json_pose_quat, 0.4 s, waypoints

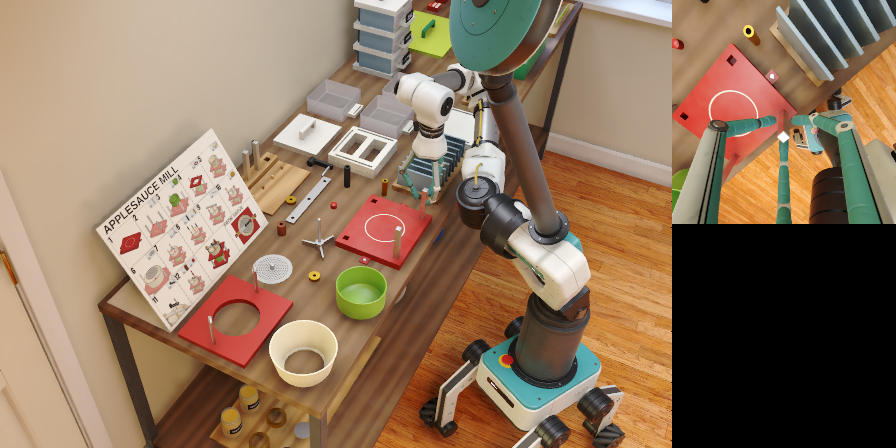R 221 -341 877, 0 2 -100, -72 69 1, 28, tips 0 -20 200, 17 10 200, -18 10 200. Base. Camera 1173 737 2119, -39 -61 -69, -85 53 0
{"arm": {"position": [0.221, -0.341, 0.877], "rotation": [0.004, -0.393, 0.920, 0.009], "gripper": 0.028, "thumb": [0.000, -0.020, 0.200], "index": [0.017, 0.010, 0.200], "middle": [-0.018, 0.010, 0.200]}, "base": [0.000, 0.000, 0.000]}

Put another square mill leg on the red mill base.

{"arm": {"position": [0.222, -0.342, 0.898], "gripper": 0.030, "thumb": [0.000, -0.021, 0.200], "index": [0.018, 0.010, 0.199], "middle": [-0.019, 0.011, 0.200]}}
